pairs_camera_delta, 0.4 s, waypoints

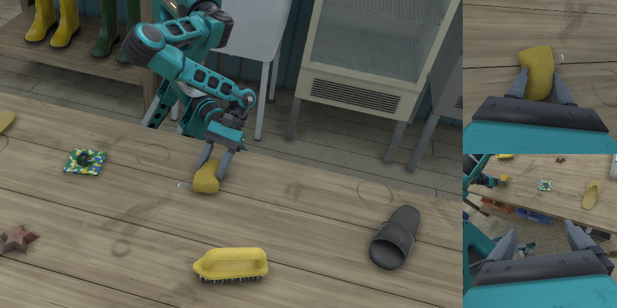R -407 -479 1414, 11 99 -11, -96 8 -25, 94. L -55 42 1275, -41 91 -4, -88 -38 30, 47. Camera 1771, 9 -74 -67

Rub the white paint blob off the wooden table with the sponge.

R: position x=-1 y=+0 z=+0 rotation rx=+0.0 ry=+0.0 rz=-0.1 | L: position x=-9 y=+12 z=-14 rotation rx=+0.1 ry=+0.0 rz=-0.2 grip=-1
